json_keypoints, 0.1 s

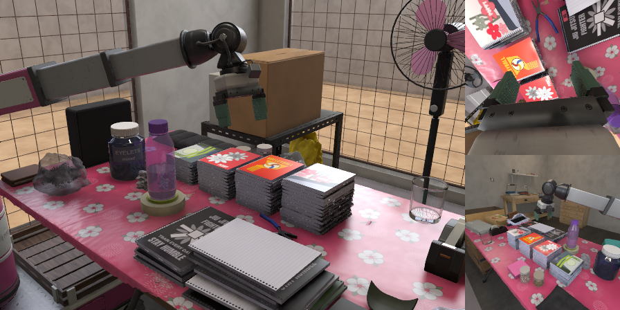R 343 -827 241, -8 -31 -95, -97 23 0, 94. Camera -403 -1467 512, 70 63 -35, 67 -74 0
{"arm": {"points": [352.1, -790.1, 355.1, 398.0, -840.3, 241.1, 287.6, -814.2, 241.6]}}

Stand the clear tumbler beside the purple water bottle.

{"arm": {"points": [387.1, -837.2, 345.7, 433.3, -888.8, 232.3, 322.7, -861.1, 231.9]}}
